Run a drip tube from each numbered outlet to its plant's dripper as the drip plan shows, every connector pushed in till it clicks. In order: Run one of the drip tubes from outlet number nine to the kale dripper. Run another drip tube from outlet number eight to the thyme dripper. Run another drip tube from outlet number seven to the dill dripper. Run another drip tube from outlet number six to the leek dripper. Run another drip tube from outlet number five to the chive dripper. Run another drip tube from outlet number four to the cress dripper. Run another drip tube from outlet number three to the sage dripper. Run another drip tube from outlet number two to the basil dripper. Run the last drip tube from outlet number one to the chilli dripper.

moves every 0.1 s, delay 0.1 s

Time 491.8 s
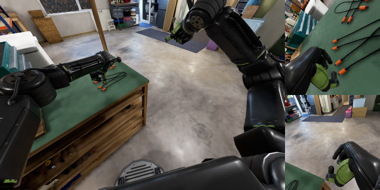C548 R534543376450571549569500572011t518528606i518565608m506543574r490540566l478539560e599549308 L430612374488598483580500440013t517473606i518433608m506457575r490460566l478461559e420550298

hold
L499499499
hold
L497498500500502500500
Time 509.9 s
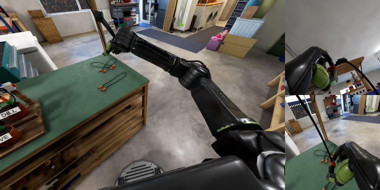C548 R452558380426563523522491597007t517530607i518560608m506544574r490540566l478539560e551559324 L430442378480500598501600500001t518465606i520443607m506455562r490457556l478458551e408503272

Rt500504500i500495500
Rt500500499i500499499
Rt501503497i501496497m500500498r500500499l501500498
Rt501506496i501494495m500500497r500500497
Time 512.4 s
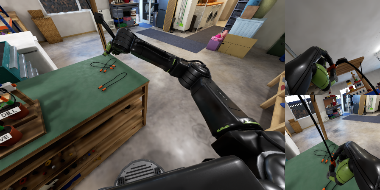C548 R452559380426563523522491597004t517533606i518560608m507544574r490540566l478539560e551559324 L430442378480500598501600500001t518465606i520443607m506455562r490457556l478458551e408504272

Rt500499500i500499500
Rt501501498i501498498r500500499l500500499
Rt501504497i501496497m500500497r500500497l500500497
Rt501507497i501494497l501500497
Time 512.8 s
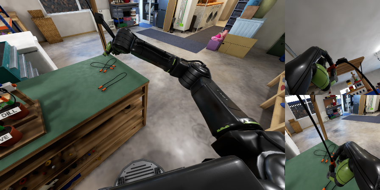C548 R452559380426563523522491597003t518533606i519558607m507544574r490540565l478539559e551558324 L430442378480500598501600500001t518465606i520443607m506455562r490457556l478458551e408504272

Rt501505498m500500497r500500497
Rt500507497i501493497m500500497r500500497l501501498
Rm500500497r500500497l501500498
Rt500507497m500500497r500500497l500500498 L501502498t503488495i502514490
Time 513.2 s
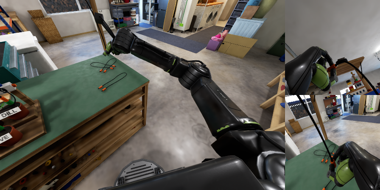C548 R452559380426563523522491597001t517534605i518558607m507544569r490540561l479540555e551558324 L430442378480500598501600500001t518465606i520443607m506455562r490457556l478458551e408504272

Rm500500497r500500497l500500498 L496519497t503490496i502513491
R503496499501501500500 L490538496499500500500t503491497i502511492
R515483502505502498500i501492496m500500497r500501498l500501498 L482544493496499498500t502491497i502510493e471519490
R528469504510503495500 L477541489493498496500t500491496i502509494e474512484
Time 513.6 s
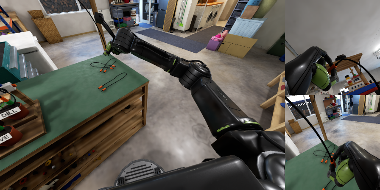C548 R453558380427563524523490597001t517534606i518558607m507544566r490540559l479540553e551558324 L427453377480502598501600498002t520466608i519444606m506455562r490457556l478458551e402508271

R536462505512503494500 L475533484490496494500t500491496i502508495e477506480
R537461505512503494500m500501498r499501499l500501499 L473527482486495493500t500492496e481501478
R537462506512503494500 L472523483485495493500i501508496e485498478
R536462507512503495500 L472520484485495492500e489497479
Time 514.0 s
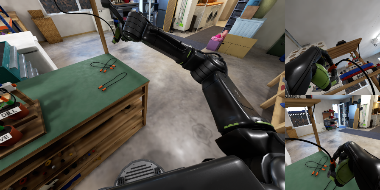C548 R468542383434564539526471592001t517534606i518557608m507544563r490541557l478541552e560551324 L414468371475520595511598482002t520466608i520444606m506455562r490457556l478458551e391511262

R535462507512503495500r500502499l500500499 L472517484484495492500e491497481
R535463506512503494500 L472516484484495492500e493497483
R536462506513503494500 L473516484485495492500i501507496e494498484
R536463506513504494500 L476517484485495492500t499492496e495499487
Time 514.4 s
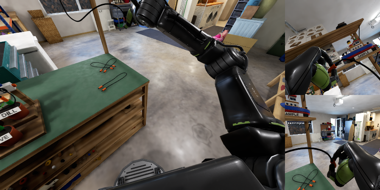C548 R486524387443560555526450582002t517534606i518557608m507545562r490543556l478542551e573543321 L400479364472547584526588460002t520466608i519444607m506455562r490457556l478458551e386510252

R534462506512504494500 L480517485485495492500e497498491
R530459505513503494500 L486519487485495493500e500497494
R524457504514504494500 L494521489485495493500e502496498
R517455502515504494500 L501523491485495492500e505495502
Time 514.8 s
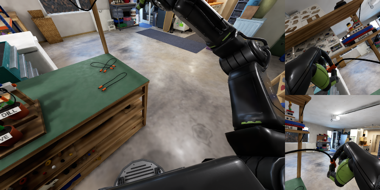C548 R498508390451555568525434571001t517534606i518557608m507545562r490543556l478542551e578538318 L393487358473565571537575446002t519466608i519444607m506455562r490457556l478458551e385509249

R506453500516504493500 L509525492485495492500
R495453498516505493500 L516527493485495492500
R485453496516505493500e477478500 L524528496485495492500
R477455494516504493500e473477499 L530530497485495492500
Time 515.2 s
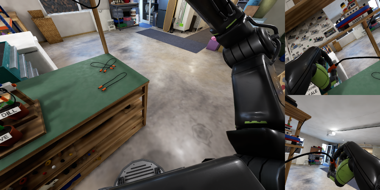C548 R499488391461542582521417552001t517534606i518557608m507545562r490543556l478542551e575531317 L398500355478582553550556434002t519466608i519444607m506455562r490457556l478458551e387507250

R474456493515504493500e469479498 L534531498485495493500
R472457492515504494500e466480497 L536531498485495493500
R471458492515504494500e465480495 L537531499486495492500
R470458492515504494500e463481493 L538531499486495492500
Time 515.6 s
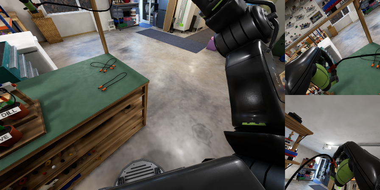C548 R488468389470526592514406531001t517534606i518557608m507545562r490543556l478542551e562521316 L413514353485594532560534428002t519466608i519444607m506455562r490457556l478458551e394504258

R471459492514504494500e462482490 L537531499486495492500
R471459493514504494500e460482487 L537532498485495492500t500491495i501506497
R472459493514504494500 L536532498485496493500
R473461493514503494500 L534529499487496493500
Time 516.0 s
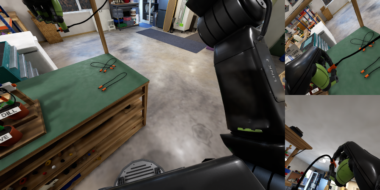C548 R475450387478509597505401510001t517534606i518557608m507545562r490543556l478542551e546512312 L430529352495599510569511428002t519466607i519443607m506455562r490457556l478458551e404503268

R484476495509502496500 L521518499492497495500
R496492497 L508505499
hold
hold
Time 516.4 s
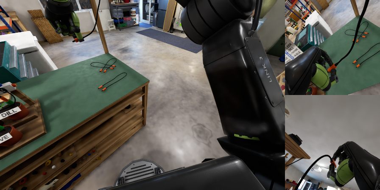C548 R468441386481500598500400500001t517534606i518557608m507545562r490543556l478542551e534508306 L437536352500600500571500430002t519466607i519443607m506455562r490457556l478458551e410505274

hold
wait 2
R502499499
L501498499
hold
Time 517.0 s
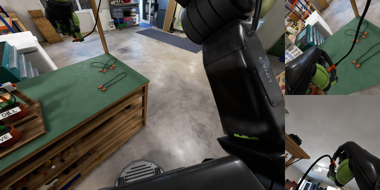C548 R469441386481500598500400500001t517534606i518557608m507545562r490543556l478542551e534508307 L437536352500600500571500430002t519466607i519443607m506455562r490457556l478458551e410505274

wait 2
Lt500496498i501504499
Rt502506498 Lt499500500i500501500
Lt500502500i500498500
Lt500504501i499496500
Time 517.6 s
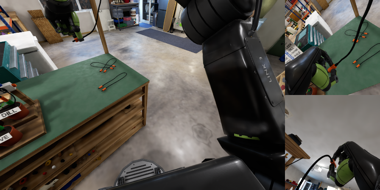C548 R469441386481500598500400500002t517534606i518557608m507545562r490543556l478542551e534508307 L437536352500600500571500430003t518467607i519443608m506455562r490457556l478458551e410505274

Lt499510499i498488499m500501503r500501502l500501501
Lt499510499i499487500m500501506r500500504l500501503
Lt499506499i499491500r500501503l500501503
Lm500500506r500502506l501502505
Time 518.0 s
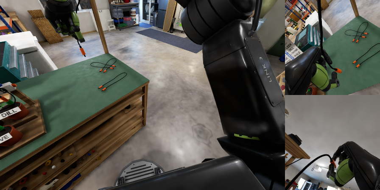C548 R469441386481500598500400500002t518534606i518557607m507545562r490543556l478542551e534508307 L437536352500600500571500430017t518476607i517432607m506456565r490458558l478459552e410505274

Lm500500506l500501503
Lm500501505r500501505l500500503
Lr500500502l500500502
Lr500500502
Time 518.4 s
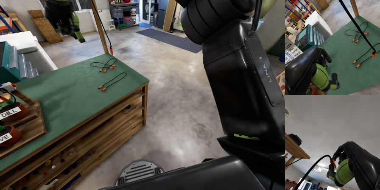C548 R469441386481500598500400500002t518534606i518557607m507545562r490543556l478542551e534508307 L437536352500600500571500430020t517478607i517428607m506456573r490460564l478460557e410505274

L496499491501500499500l501500501
L486498478504499497500l501500501
L486502476508498494500e468504475
L496512488511498490500e472509481
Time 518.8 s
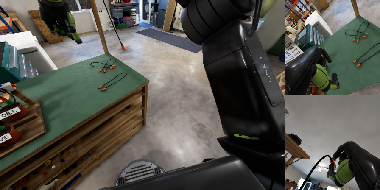C548 R469441386481500598500400500002t518534606i518557607m507545562r490543556l478542551e533508306 L434536348502600503572500430020t517478607i517428607m506457574r490460566l479461559e404505270

L506518499513498488500
L510521504514498487500
L510520504514498487500
L509520503514497488500
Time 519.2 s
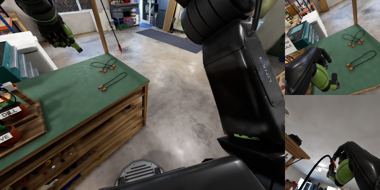C548 R469441386481500598500400500002t518534606i518557607m507545562r490543556l478542551e534508307 L436543347518596522574501433020t517478607i517428607m506457574r490460566l479461559e393511265

L509520502514497488500
L510521502514498487500
L510521503514498487500
L510521504514498488500
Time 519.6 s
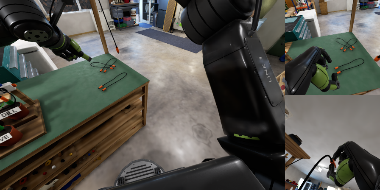C548 R469441386480500598500400500002t518534606i518557607m507545562r490543556l478542551e534508307 L440553350536582545577501436020t517478607i517428607m506457574r490460566l479461559e384522262

L508516503511498490500e493514499
L505507500e497505499
hold
hold
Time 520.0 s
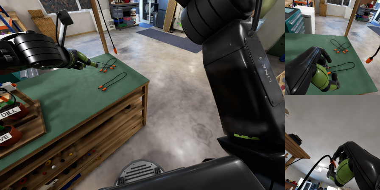C548 R469441386481500598500400500002t518534606i518557607m507545562r490543556l478542551e534508307 L443558351544571555578500438020t517478607i517428607m506457574r490460566l479461559e382525262

hold
hold
hold
R502499499
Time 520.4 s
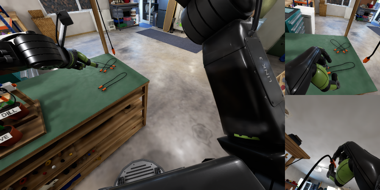C548 R469441386481500598500400500002t518534606i518557607m507545562r490543556l478542551e534508307 L443558351544571555578500438020t517478607i517428607m506457574r490460566l479461559e382525262

hold
hold
hold
Rt500507497
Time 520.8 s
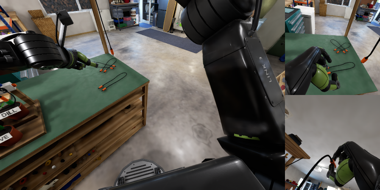C548 R469441386481500598500400500002t518534606i518557607m507545562r490543556l478542551e534508307 L443558351544571555578500438020t517478607i517428607m506457574r490460566l479461559e382525262

hold
hold
hold
hold
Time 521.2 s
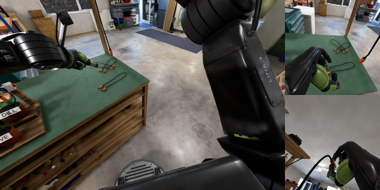C548 R469441386481500598500400500002t518534606i518557608m507545562r490543556l478542551e534508307 L443558351544571555578500438020t517478607i517428607m506457574r490460566l479461559e382525262

hold
hold
hold
hold
